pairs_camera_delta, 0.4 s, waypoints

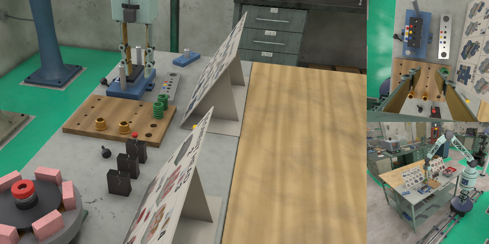R -146 -173 1169, -3 83 56, 97 15 -17, 50. Base. Camera 1515, 2 -83 -56

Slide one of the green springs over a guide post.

position x=+67 y=+82 z=-42 rotation rx=-0.4 ry=+0.2 rz=-0.3 | base forward=+0 left=+0 turn_left=+0.0
